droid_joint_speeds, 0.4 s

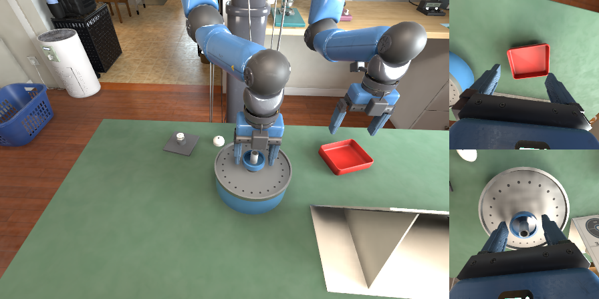R joints -26 29 72 0 -101 26, 553 14 108, 0 0 -100, 0 100 0, 71. L joints 10 5 109 0 -114 -10, 446 281 121, 0 0 -100, 0 100 0, 94. Torso joints 764. Base. Camera 915 -42 524, -68 -3 -73, -5 100 1

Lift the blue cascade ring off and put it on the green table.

[0.00, -0.01, 0.01, -0.01, 0.00, 0.00, 0.67, 0.00, 0.00, 0.00, 0.00, 0.00, 0.00, 0.00, 0.000, 0.000, 0.000, 0.000]
